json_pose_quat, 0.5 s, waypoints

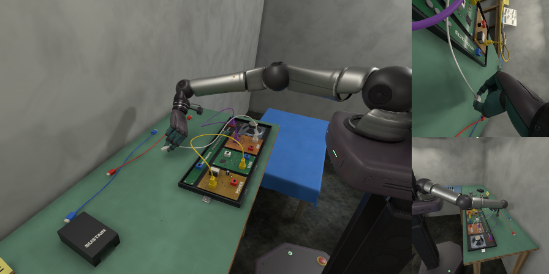R 664 -47 48, 47 43 -77, -68 73 0, 4, tips 15 32 124, 16 59 125, 7 44 65, -10 41 57, -22 41 52. Base. Camera 362 635 557, 19 -82 -53, -97 -25 4
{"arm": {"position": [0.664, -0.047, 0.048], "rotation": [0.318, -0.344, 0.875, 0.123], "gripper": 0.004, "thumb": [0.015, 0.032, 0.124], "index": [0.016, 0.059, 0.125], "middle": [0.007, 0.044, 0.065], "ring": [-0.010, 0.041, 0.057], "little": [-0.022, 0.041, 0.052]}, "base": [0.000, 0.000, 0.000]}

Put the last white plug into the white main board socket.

{"arm": {"position": [0.652, -0.051, 0.073], "rotation": [0.274, -0.402, 0.865, 0.124], "gripper": 0.000, "thumb": [0.016, 0.039, 0.122], "index": [0.017, 0.052, 0.123], "middle": [0.007, 0.045, 0.064], "ring": [-0.010, 0.042, 0.057], "little": [-0.022, 0.041, 0.051]}}
